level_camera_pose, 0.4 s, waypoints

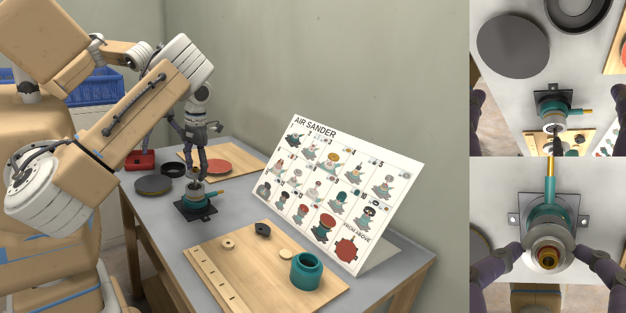R -94 398 766, -1 100 -1, 55 0 -84, 51, tips 0 -34 146, 0 34 147. L -210 388 917, 19 94 -28, 83 0 56, 126, tips 0 75 146, 0 -74 147. Base. Camera 524, 2 41 91, 100 -5 0
R476599441499600499555500416051t500500500i500500500 L448597479519594472583500556126t500500500i500500500 B500500500

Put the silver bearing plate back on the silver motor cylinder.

R476606441499600500555500416037t500512498i500482497
